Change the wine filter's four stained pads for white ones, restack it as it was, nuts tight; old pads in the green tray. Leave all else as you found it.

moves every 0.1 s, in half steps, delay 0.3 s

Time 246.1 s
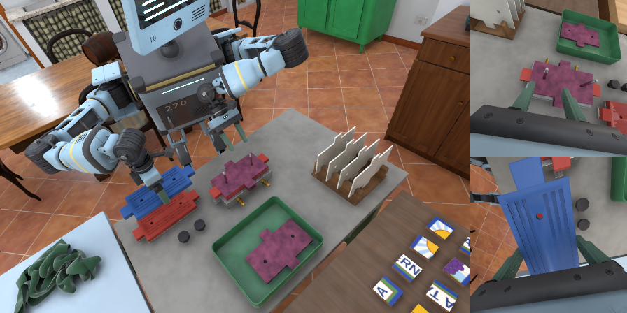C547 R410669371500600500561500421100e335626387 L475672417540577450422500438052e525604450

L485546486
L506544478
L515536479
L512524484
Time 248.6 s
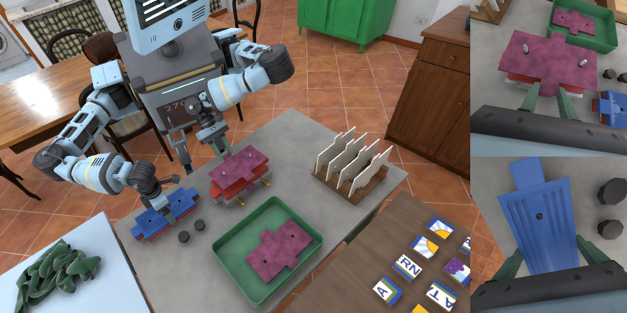C547 R408698370500600500561500421100e333638388 L467674413540577450421500438035e518605445

L528482432e516496512
L537502410e516512505
L542512397498500499500
L543516392
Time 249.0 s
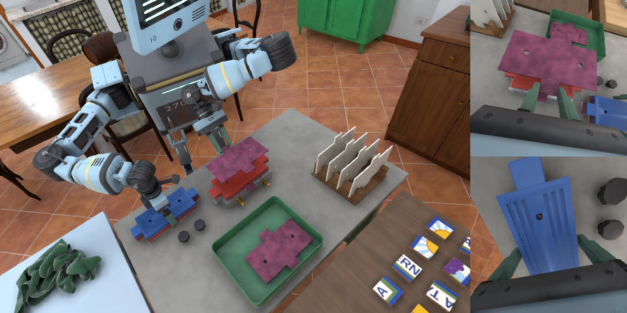C547 R408699370501600499561499421110e333638388 L470663406540577450422500438035e521601448

R500500500 L543518392498500499500
L540518393
L540516393498500499500e481524481
L543516392e477522481
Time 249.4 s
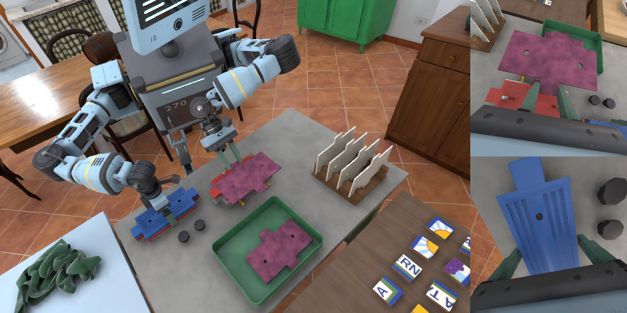C547 R408699370501600499561499421110e333638388 L479666384540577451422500438035e522606447

L542516394
L537514405
L531514420
L520510444
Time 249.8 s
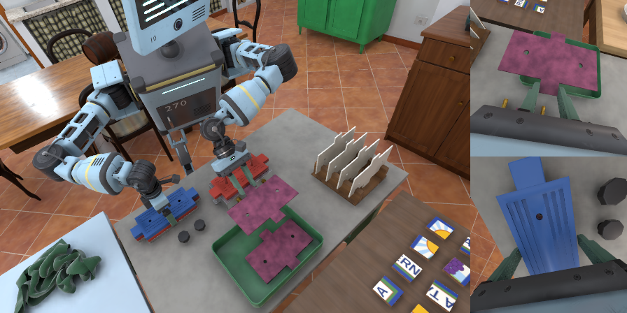C547 R408698370501600499561499421110e333638388 L489669361540577451422501437035e517612442

L511506467
L503502483498500499500
hold
hold
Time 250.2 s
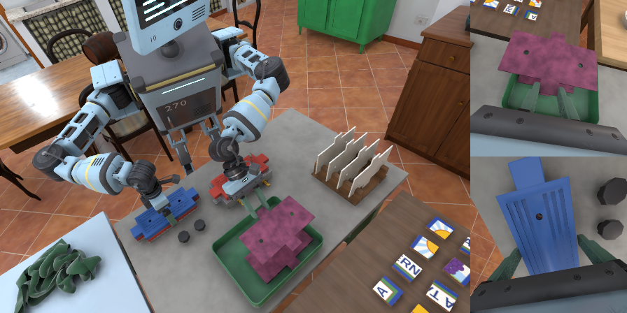C547 R408698370501600499561499421110e333638388 L496672346540577451422500437035e512617439

hold
L500512500
L500528500501500503500
L500550500504500505500
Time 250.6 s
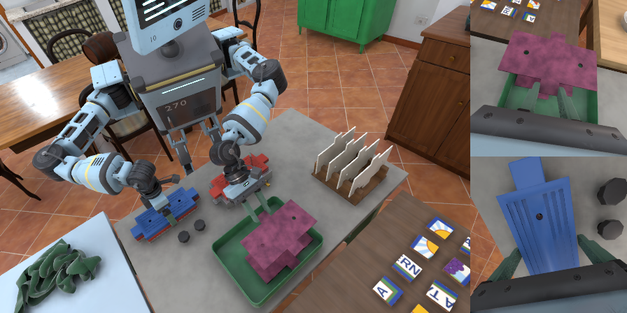C547 R408698370501600499561499421110e333638388 L496672345540577450422500437035e511618438

L500564500506500506500
L497574501506500506500e491536495
L499574502506500506500e488534493
L499564502505500503500
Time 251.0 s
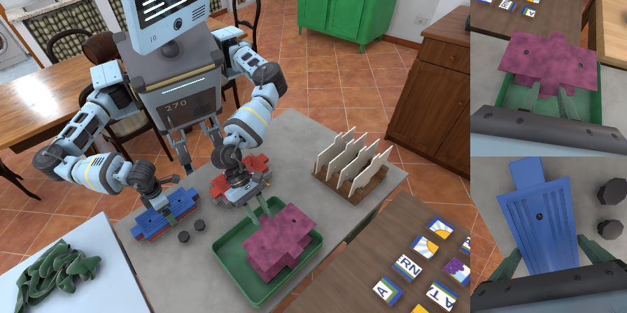C547 R408698370501600499561499421110e333638388 L496680345538579452422500437035e510624438

L500550500503500502500
L500532500
L500518500
hold
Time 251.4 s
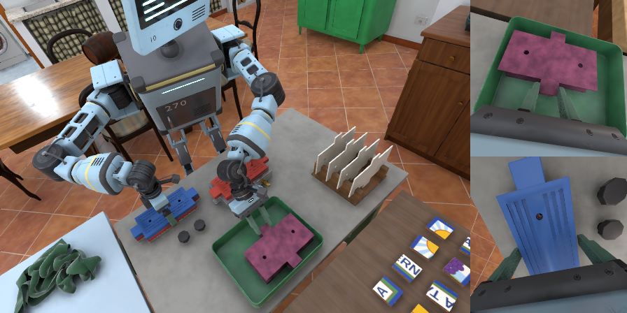C547 R408698370501600499561499421110e333638388 L496695345536582455422500437035e508631436

L500502500502500501517
hold
hold
hold
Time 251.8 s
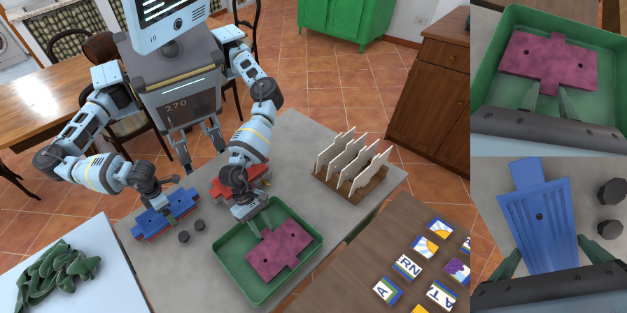C547 R408698370501600499561499421110e333638388 L496699345536582456422500437035e508632436

L499498502
L498488503
R500498500 L497472505
R500486500 L495448509
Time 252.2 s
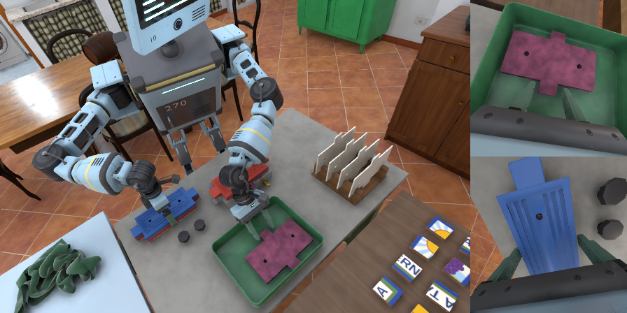C547 R408698370501600499561499421110e333638388 L496699345535583456422500437052e508632436

R502472501 L495430516
R510454506 L506432536498500499500
R525442513 L520444559e563444534
R558454524 L539456581498500499500
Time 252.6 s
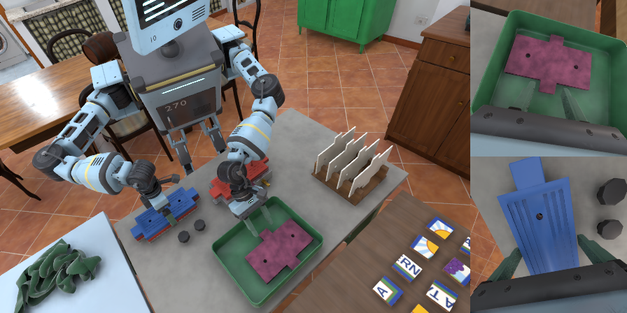C547 R408696370501600499561499421110e332637388 L495690347535583456422499437052e511626438

R588476536 L551466597497500498500
R605490544502500501500e597492476 L554474604498500496500
R608490546 L554474604498500496500
R609490548 L554474606
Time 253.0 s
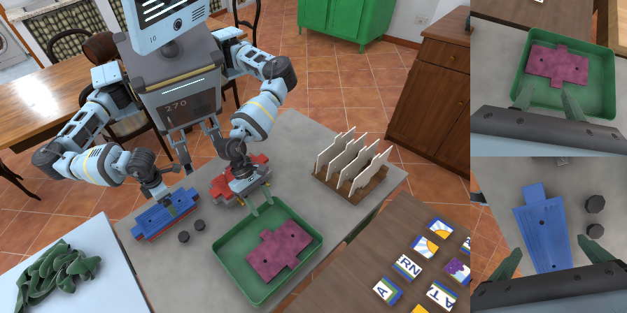C547 R417687374501600499561499421110e343634384 L500678361536581454422499437052e528616448

R607492547 L554474606498500499500
R608492546500500500500 L555472605498500496500
R610490547e612490513 L555474602498500496500e556484600
R608490546e608486520 L548478593
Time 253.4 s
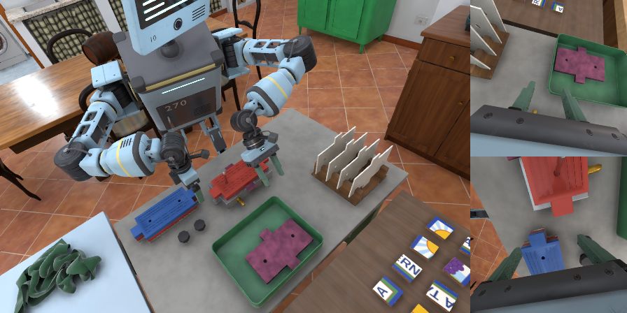C547 R441684384500600500561500421110e366633382 L511672384538579452422499438052e544610466

R600494543e604492526 L541480582499500497500
R584504535e586502528 L530486558
R563516527e561508523 L518492532
R537536513501500498500e535516515 L508496514500498500500
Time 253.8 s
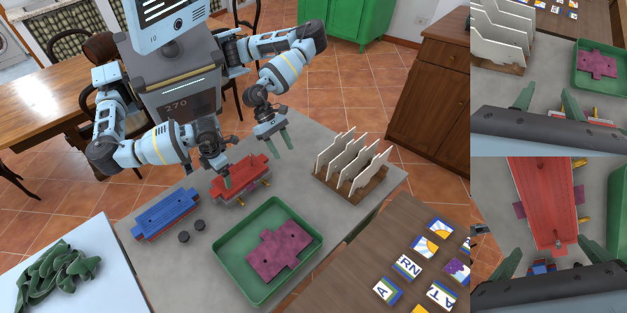C547 R464682395500600500561500421110e390631386 L521667405539577450421500438052e555608487

R516550505
R502548501 L500500500
R500534500
R500518500
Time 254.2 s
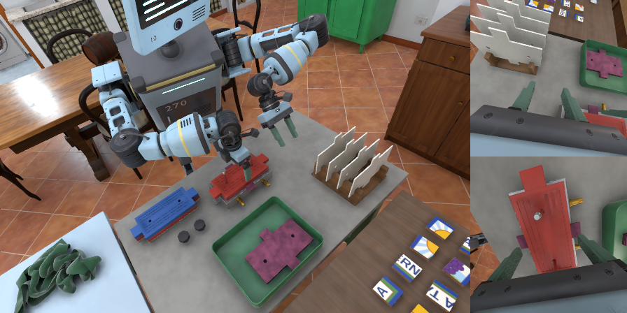C547 R476688400500600500561500421110e399635390 L525665412540577450422500438052e557609492

hold
hold
R498500499500500500480
hold
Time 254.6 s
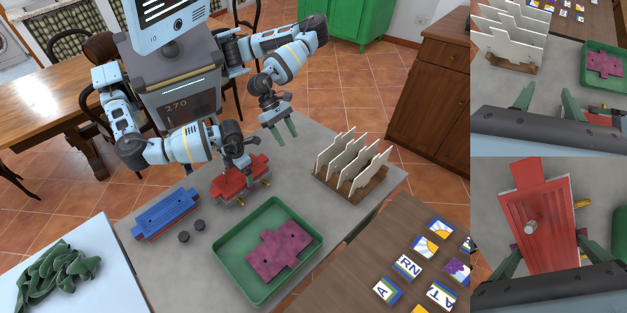C547 R476694400500600500561500421110e399638391 L525665412540577450422500438052e557609492

R500500500
hold
R500498500
R500486500
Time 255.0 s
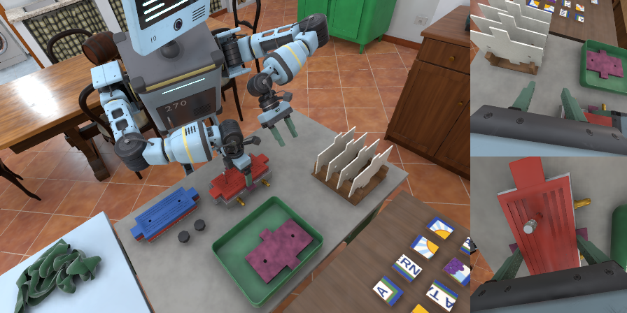C547 R476694400500600500561500421100e399638390 L525665412540577450422500438052e557609492

R500470500
R500450500
R500432500
R500426500
R499426502e506456501
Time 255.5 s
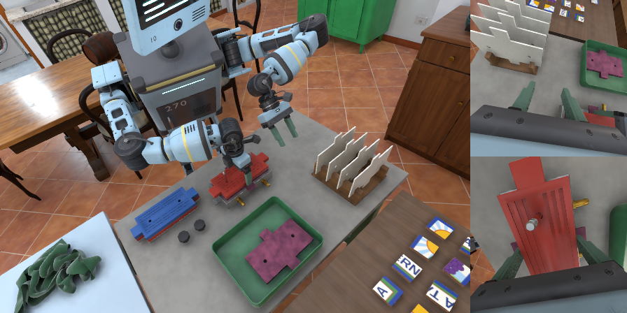C547 R476690400500600500561500421100e399635390 L525665412540577450422500438052e557609492

R499428502e503456502
R494428499e497460501
R470444488e477472491
R445460475500498500500e449480480
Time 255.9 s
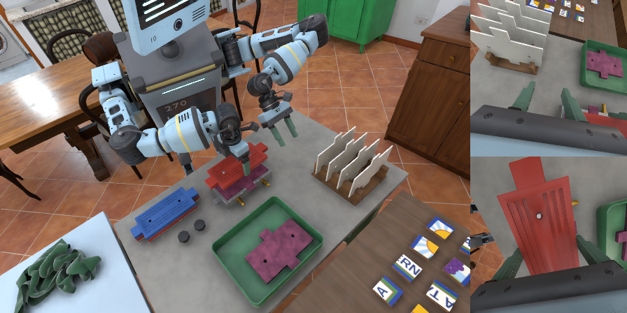C547 R476674400500600500561500421100e400626390 L525665412540577450422500438052e557609492

R417484463 L487500502
R398498456500500500500 L472498504
R390510453 L449496506
R388510452 L426494509
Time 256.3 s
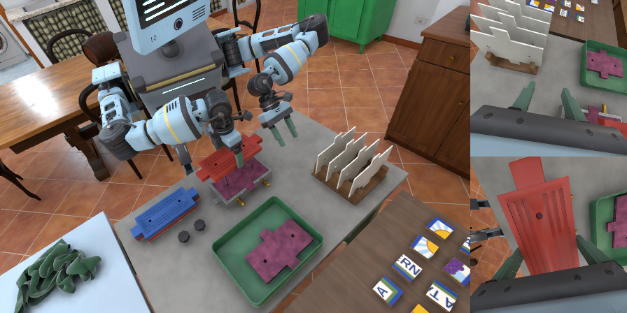C547 R468664396500600500562500421100e389622386 L525665412540577450422500438052e556608492

R388510452e388508492 L407498510
R388510452e390506500 L393502514
R390510453e391508508 L390514514
R392510454e399506515 L391530513
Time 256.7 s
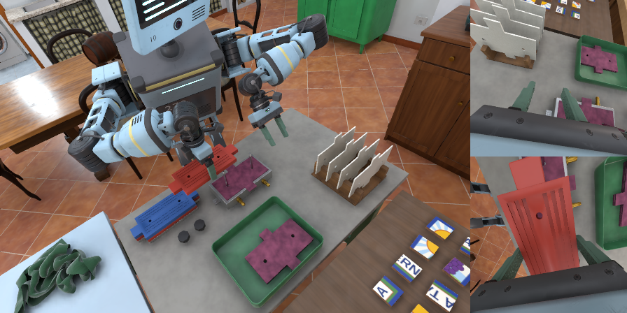C547 R444665386500600500561500421100e364625382 L512664413540577450422500438052e551605480

R401508458 L398546512
R414506464 L403554513
R439504474 L408560512
R463502484 L415562511e412540429
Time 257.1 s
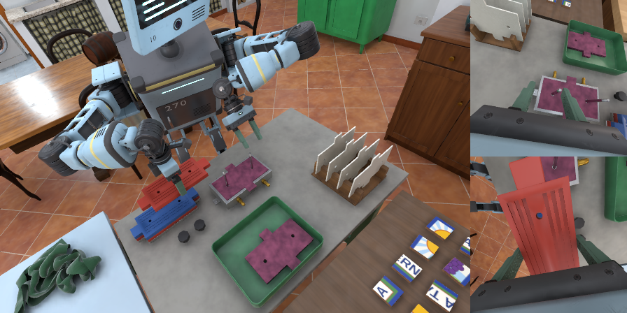C547 R420668375500600500561500421100e342627384 L488669416540576450422500438052e535605457

R484500492 L435556507e428534449
L456550499
L483548485
L508546476
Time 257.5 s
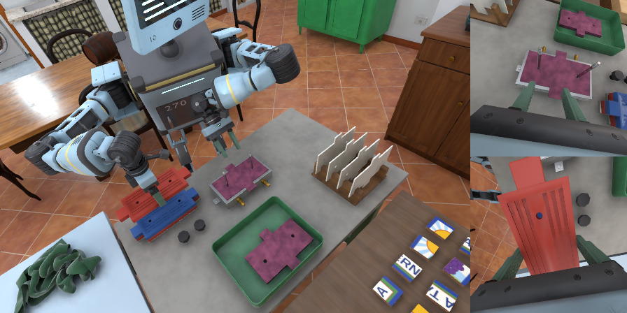C547 R408669370500600500561500421100e334629387 L468682417541576450422500438052e516613442

L515536479
L511524486
L507512493
hold
